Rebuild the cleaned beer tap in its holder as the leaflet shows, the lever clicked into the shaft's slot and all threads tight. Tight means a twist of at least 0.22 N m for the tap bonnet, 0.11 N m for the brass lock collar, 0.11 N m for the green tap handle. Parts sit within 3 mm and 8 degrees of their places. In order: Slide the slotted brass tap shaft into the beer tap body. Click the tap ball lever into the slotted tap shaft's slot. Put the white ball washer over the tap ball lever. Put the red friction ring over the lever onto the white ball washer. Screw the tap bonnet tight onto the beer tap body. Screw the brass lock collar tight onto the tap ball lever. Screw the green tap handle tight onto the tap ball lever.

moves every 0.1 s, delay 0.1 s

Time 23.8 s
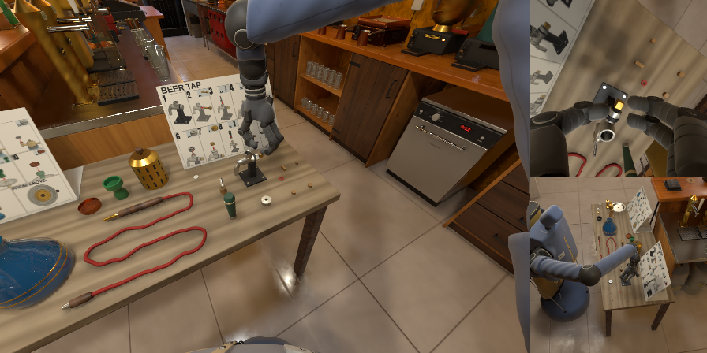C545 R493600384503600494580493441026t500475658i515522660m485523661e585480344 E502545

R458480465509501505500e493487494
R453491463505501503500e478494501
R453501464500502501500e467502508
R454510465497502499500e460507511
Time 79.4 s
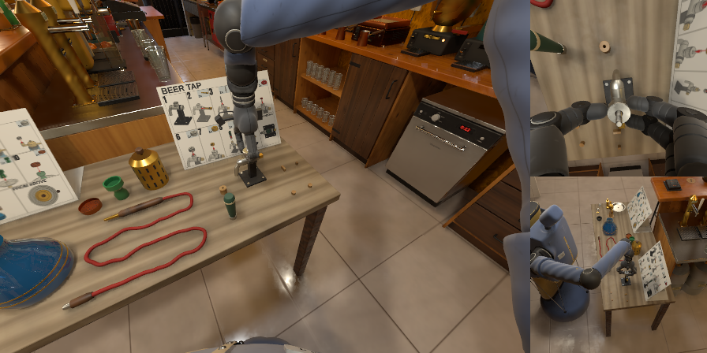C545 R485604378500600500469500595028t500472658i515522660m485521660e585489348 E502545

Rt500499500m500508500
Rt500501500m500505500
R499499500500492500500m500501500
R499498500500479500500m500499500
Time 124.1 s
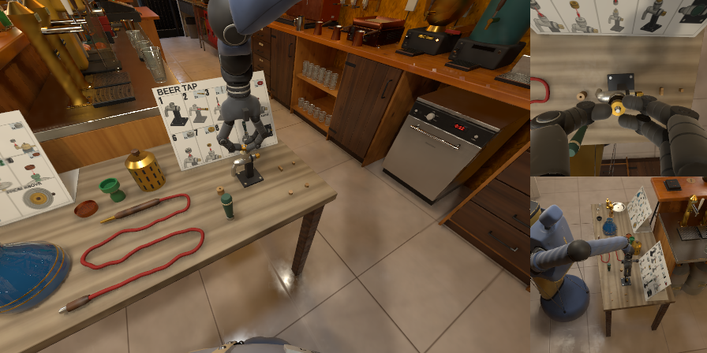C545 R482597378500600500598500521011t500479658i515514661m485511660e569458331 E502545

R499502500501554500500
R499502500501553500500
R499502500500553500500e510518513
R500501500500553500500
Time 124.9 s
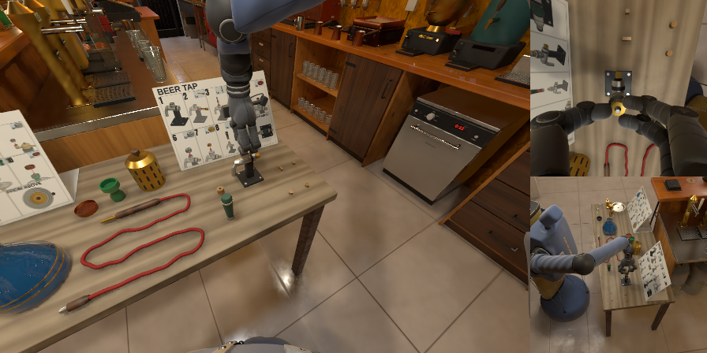C545 R482597378500600500527500404011t500479658i515514661m485511660e577471340 E502545

R501501500500550500500e508517510
R501502500500547500500i500492495m500498499e504510506
R501502499500547500500e502507504
R501501499500549500500
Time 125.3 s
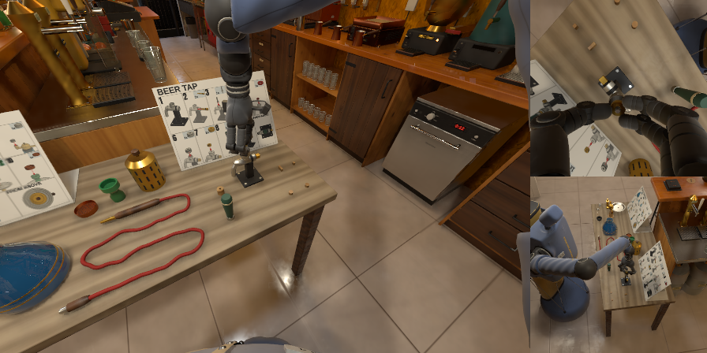C545 R482597378500600500459500409011t500479658i515514661m485511660e579475342 E502545

R501501499500551500500e506516508
R501501499500551500500
R501501498500552500500e506516509
R501501498500552500500
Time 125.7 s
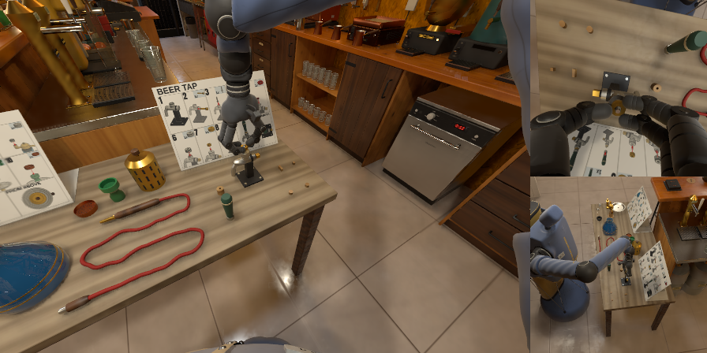C545 R482597378499600500409499458011t500479658i515515661m485511659e581481345 E502545

R501501498500552499500
R500501497500551500500e503517508
R500501497500551500500
R500501497500551500500e503515507
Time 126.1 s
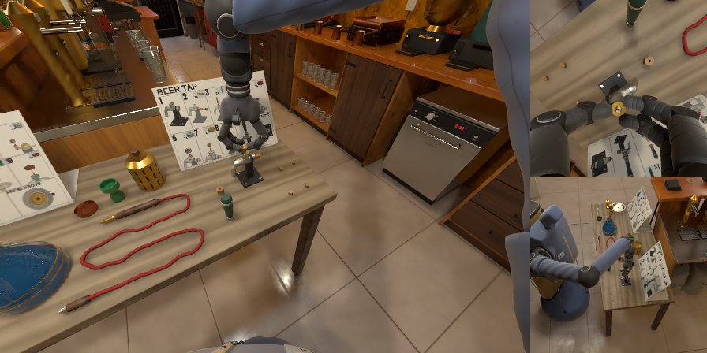C545 R482597378499600500405499530011t500480658i515515661m485512660e583487348 E502545

R499501497500552500500
R499501497500549499500e500506503
R499501497500542500500e495489495
R499501497500532500500t500503499i500494497m500498500e495485493
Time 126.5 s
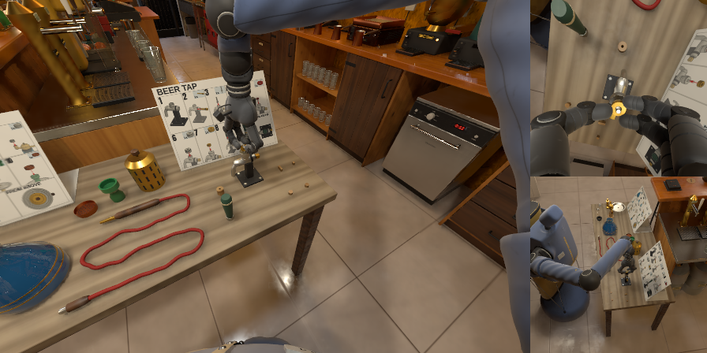C545 R482597378500600500447500585011t500480658i515515661m485512659e583487348 E502545

R499501497500519500500t500501500i500499500m500499500
R498501498500509500500t500499500i500501500m500501500
Rt500497500i500502500m500503500
Rt500496500i500504500m500504500
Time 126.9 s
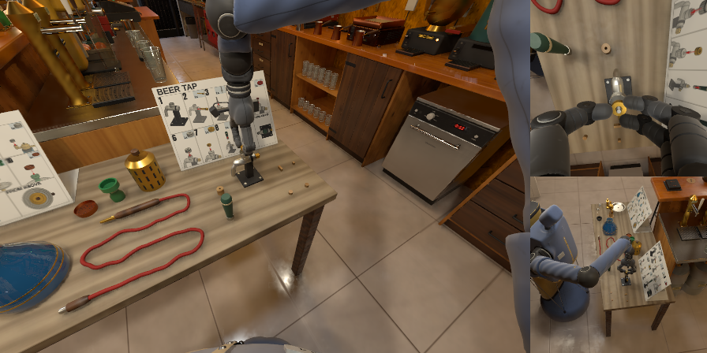C545 R482597378500600500469500595013t500479658i515516661m485512659e583485347 E502545

Rt500494500i500508500m500509501
Rt500496500i500506499m500511501
Rt500500501m500510500
R500499499500494500500t500502500i500501499m500504500
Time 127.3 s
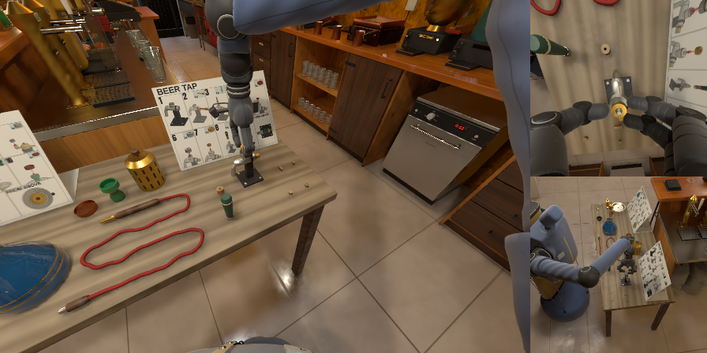C545 R482598378500600500469500595026t500474658i515523661m485522660e583485347 E502545

R500498499500482500500t500502500m500499500
R499497499500468500500m500498500e496491496
R499497499500458499500
R499498499500452499500e494486493
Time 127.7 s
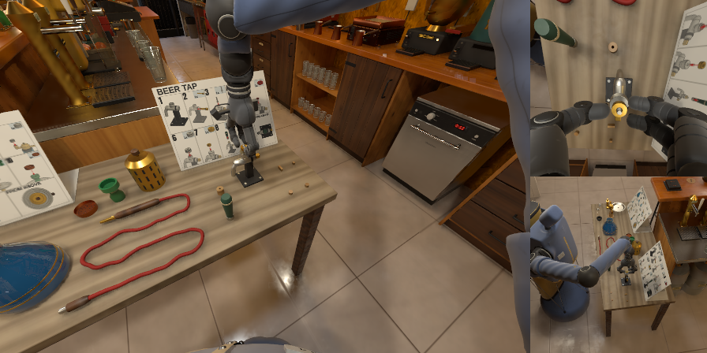C545 R482597378500600500441500580025t500476658i515523660m485523660e581482345 E502545

R499499499500450500500
R499499500500449500500e496488493
R500499499500449500500
R499499499500449500500e494486493
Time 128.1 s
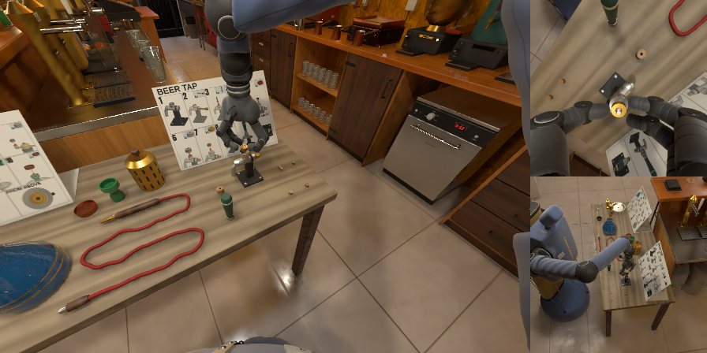C545 R482597378500600500402500521025t500476658i515523660m485523660e579476342 E502545

R499498499500449500500
R499499499500450500500e492486492
R500499499500450500500
R499499499500449500500
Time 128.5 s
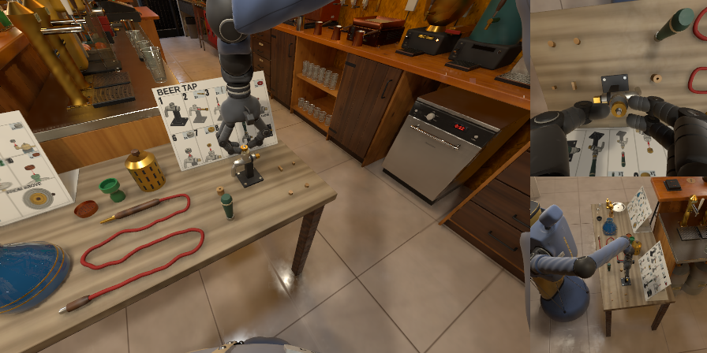C545 R482597378500600500413500450025t500476658i515523660m485523660e576470339 E502545

R499498499500449500500e490486491
R499499499500450499500
R499498499500450499500
R500499499500448500500e490487491
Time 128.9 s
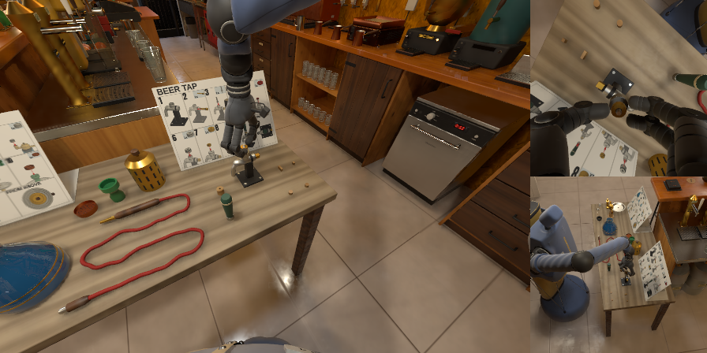C545 R482597378500600500469500405025t500476658i515523660m485523660e572464335 E502545

R500499500500447500500
R500499499500447500500e488485489
R499499499500447500500
R499498499500447500500e486486488
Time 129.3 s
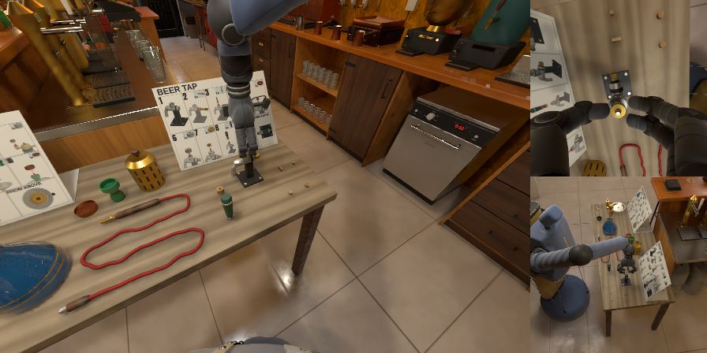C545 R482597378500600500543500410025t500476658i515523660m485523660e567457330 E502545

R499498499500447500500
R499499499500447500500e485487488
R499499499499447500500
R499499499499447500500e484488488
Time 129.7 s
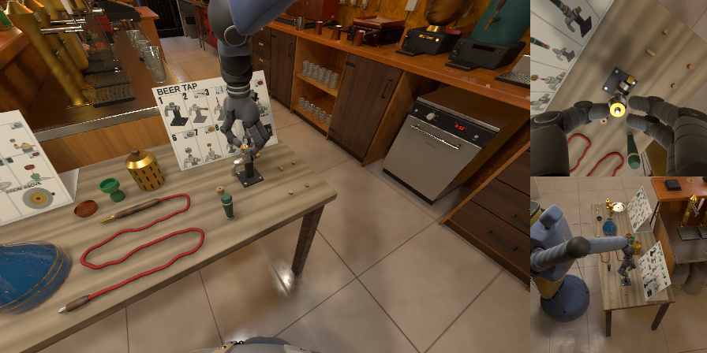C545 R482597378500600500594500466025t500476658i515523660m485523660e561451324 E502545

R499499499500447500500
R500499499500446500500e483488487
R500498499500447500500i500499500
R499499499500452500500t500504500i500495500m500495500e493496496
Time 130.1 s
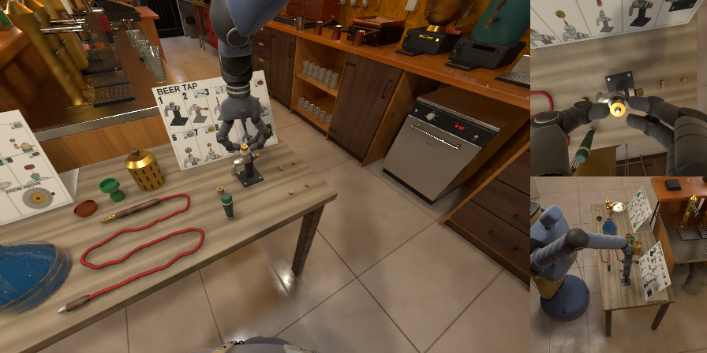C545 R482597378501600500591499541025t500476658i515523660m485523660e553445318 E502545

R499499499500461500500e510508509
R499500499499473500500t500504500i500495500m500495500e518513516
R500499500499485500500t500500501i500495500m500495500e514512513
R499499500500494500500t500498500i500495500m500495500
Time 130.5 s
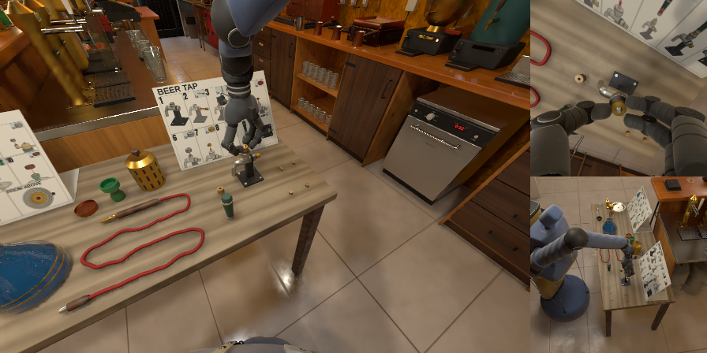C545 R482597378500600500560500580017t500478659i515518660m485518660e558448321 E502545

Ri500495500m500495500
R499499499i500499500m500495500
Rm500495500
Ri500501499m500495500
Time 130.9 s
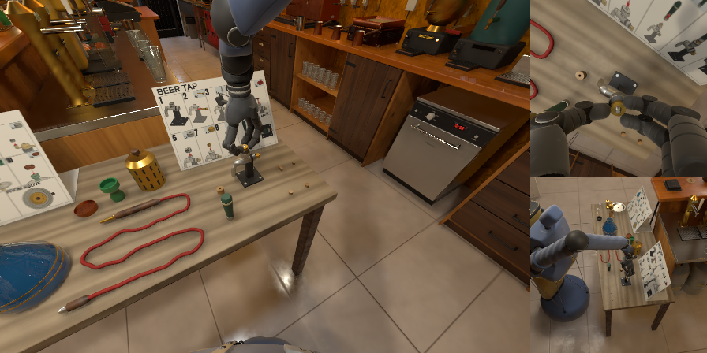C545 R482597378500600500557500582015t500477659i515515661m485512660e558448322 E502545

R499500499500508500500t500503499i500498499m500499499e512512513
R499500498500521500500t500506498i500496498m500498498e521520521
R499501499500535500500t500507498i500495498m500497497
R498501499500546500500i500495498
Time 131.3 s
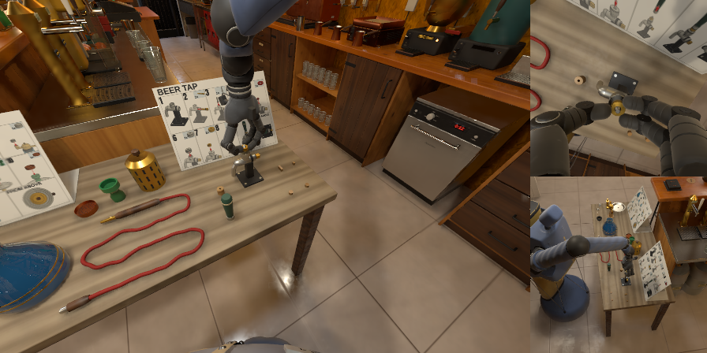C545 R482598378500600500577500564012t500478658i515515660m485511660e564454327 E502545

R498501499501552499500
R499501499501554499500
R499501500500554500500e511518514
R499501500500554500500
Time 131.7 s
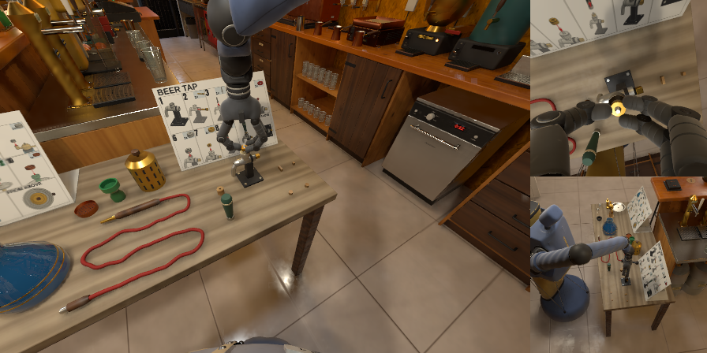C545 R482598378500600500600500494012t500479658i515515660m485511659e570460333 E502545

R499501500500554500500
R499501500500552500500
R500501500500552500500e509518512
R500501500500552500500
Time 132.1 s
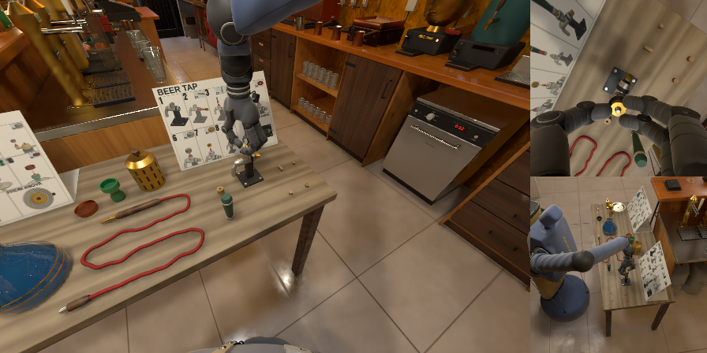C545 R482598378500600500569500427012t500479658i515515660m485511659e574467337 E502545

R500501500500552500500
R500501500500551500500e508517511
R500501500500551500500
R501501500500550499500
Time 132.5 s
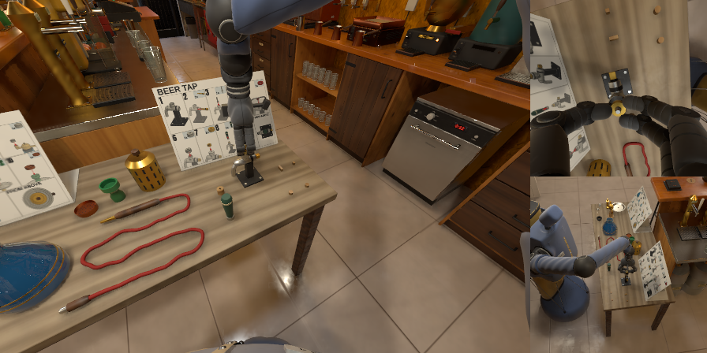C545 R482598378500600500502500400012t500479658i515515660m485511660e578473341 E502545

R501501499500548500500e503510505
R501501499500547500500t500505498i500494497m500497499
R501501499500548500500e505511506
R501501499500550500500
